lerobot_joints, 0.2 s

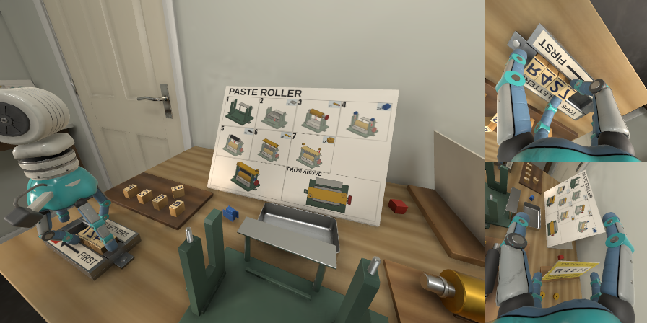R joints 16 67 3 128 -81 57 -103, 419 -253 310, 47 75 -47, 83 -55 -5, 126, tips 0 -73 123, 72 0 123, 0 72 123, -72 0 123. L joints 25 85 -53 128 -111 69 -133, 291 392 33, -1 -1 -100, -100 8 1, 24, tips 0 18 123, 76 0 122, 0 -19 124, -78 0 121. Torso joints 490. Camera 162 32 295, 84 31 -44, 35 -94 0
{"right_j1.pos": 15.6, "right_j2.pos": 67.2, "right_j3.pos": 3.2, "right_j4.pos": 127.6, "right_j5.pos": -81.4, "right_j6.pos": 57.1, "right_j7.pos": -102.9, "right_grip.pos": 100, "right_thumb_x.pos": 0.0, "right_thumb_y.pos": -72.6, "right_thumb_z.pos": 123.2, "right_index_x.pos": 72.4, "right_index_y.pos": 0.0, "right_index_z.pos": 123.3, "right_middle_x.pos": 0.0, "right_middle_y.pos": 72.4, "right_middle_z.pos": 123.3, "right_ring_x.pos": -72.4, "right_ring_y.pos": 0.0, "right_ring_z.pos": 123.3, "left_j1.pos": 25.3, "left_j2.pos": 85.2, "left_j3.pos": -52.9, "left_j4.pos": 127.7, "left_j5.pos": -110.8, "left_j6.pos": 69.0, "left_j7.pos": -133.3, "left_grip.pos": 19, "left_thumb_x.pos": 0.0, "left_thumb_y.pos": 18.0, "left_thumb_z.pos": 123.4, "left_index_x.pos": 75.7, "left_index_y.pos": 0.0, "left_index_z.pos": 121.8, "left_middle_x.pos": 0.0, "left_middle_y.pos": -19.0, "left_middle_z.pos": 123.5, "left_ring_x.pos": -78.3, "left_ring_y.pos": 0.0, "left_ring_z.pos": 121.1, "t1.pos": 490.2}

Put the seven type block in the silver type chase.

{"right_j1.pos": 15.6, "right_j2.pos": 67.2, "right_j3.pos": 3.2, "right_j4.pos": 127.6, "right_j5.pos": -81.4, "right_j6.pos": 57.1, "right_j7.pos": -102.9, "right_grip.pos": 100, "right_thumb_x.pos": 0.0, "right_thumb_y.pos": -72.5, "right_thumb_z.pos": 123.2, "right_index_x.pos": 72.3, "right_index_y.pos": 0.0, "right_index_z.pos": 123.3, "right_middle_x.pos": 0.0, "right_middle_y.pos": 72.3, "right_middle_z.pos": 123.3, "right_ring_x.pos": -72.3, "right_ring_y.pos": 0.0, "right_ring_z.pos": 123.3, "left_j1.pos": 25.4, "left_j2.pos": 85.2, "left_j3.pos": -52.8, "left_j4.pos": 127.8, "left_j5.pos": -110.7, "left_j6.pos": 69.0, "left_j7.pos": -133.4, "left_grip.pos": 20, "left_thumb_x.pos": 0.0, "left_thumb_y.pos": 19.5, "left_thumb_z.pos": 123.4, "left_index_x.pos": 76.1, "left_index_y.pos": 0.0, "left_index_z.pos": 121.7, "left_middle_x.pos": 0.0, "left_middle_y.pos": -20.6, "left_middle_z.pos": 123.5, "left_ring_x.pos": -78.7, "left_ring_y.pos": 0.0, "left_ring_z.pos": 120.9, "t1.pos": 490.2}
